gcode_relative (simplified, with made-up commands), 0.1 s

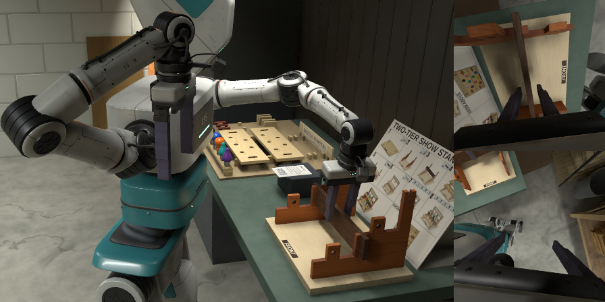R 180 -320 371, 0 0 -100, 0 -100 0, 128. L 510 25 111, -9 19 -98, -89 -46 0, 41. Base. Camera 498 -1252 786, -21 90 -37, 97 23 2

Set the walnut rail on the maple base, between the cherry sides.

T2 G91 G1 X0.0 Y0.0 Z0.0 A0.0 B0.0 C0.0 S70.1
